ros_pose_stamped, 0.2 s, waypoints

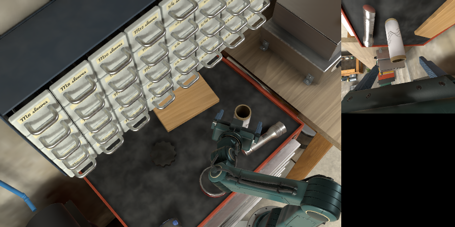R 297 -129 173, 35 -73 -59, 90 44 0, 110. Camera 23 298 1277, 36 -24 -90, -67 -74 -7
pose: {position: {x: 0.2966, y: -0.1290, z: 0.1733}, orientation: {x: 0.474, y: 0.756, z: -0.240, w: 0.384}}
gripper: {position: 0.1100}

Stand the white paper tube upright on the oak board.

pose: {position: {x: 0.2974, y: -0.1297, z: 0.1723}, orientation: {x: 0.473, y: 0.756, z: -0.240, w: 0.383}}
gripper: {position: 0.0800}
